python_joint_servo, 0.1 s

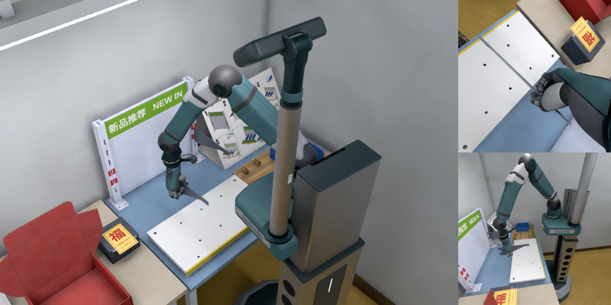R joints -36 39 112 32 -65, 404 223 139, 9 -61 -78, -19 76 -62, 0, tips 19 59 114, 23 61 91, 5 64 95. Torso joints 706. Base. Camera -731 798 1466, 61 -41 -68, -56 -83 0
arm.servo_j([-0.634, 0.682, 1.947, 0.565, -1.138])
arm.gripper.move(0.000)
arm.move_thumb(0.019, 0.059, 0.114)
arm.move_index(0.023, 0.061, 0.091)
arm.move_middle(0.005, 0.064, 0.095)
torso.move(0.706)
base.move(0.000, 0.000, 0.000)

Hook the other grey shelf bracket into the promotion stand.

arm.servo_j([-0.717, 0.783, 1.722, 0.680, -1.055])
arm.move_thumb(0.020, 0.067, 0.108)
arm.move_index(0.022, 0.061, 0.092)
arm.move_middle(0.005, 0.062, 0.096)
